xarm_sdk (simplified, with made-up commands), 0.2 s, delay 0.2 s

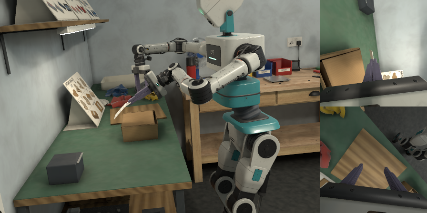R 456 -414 129, -2 3 -100, -48 87 4, 82. L 575 22 185, 86 -11 -49, 49 -6 87, 0. Base. Camera 710 1611 568, -16 -95 -26, -98 19 -8
right.set_servo_cartesian([456.4, -414.4, 128.7, 177.9, 0.0, -151.0])
right.set_gripper_position(543)
left.set_servo_cartesian([574.9, 22.1, 185.1, 119.5, -0.1, 82.9])
left.set_gripper_position(1)
base.move(0.0, 0.0, 0.0)

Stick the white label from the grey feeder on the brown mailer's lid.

right.set_servo_cartesian([456.4, -414.4, 128.8, 177.8, 0.0, -151.0])
left.set_servo_cartesian([525.2, -55.2, 181.9, 119.8, -0.1, 82.7])
left.set_gripper_position(0)
